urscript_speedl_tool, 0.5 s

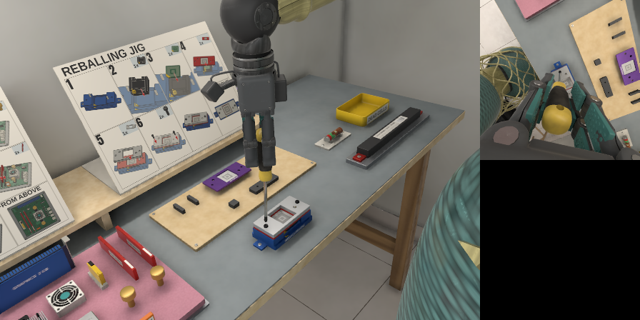R 1 358 601, -1 100 -1, -4 1 100, 31. Camera 570, -5 53 85, 100 9 0

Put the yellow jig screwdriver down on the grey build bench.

speedl(in_tool([-0.112, 0.129, -0.003, 0.01, 0.34, -0.09]), a=5)
rq_move(203)
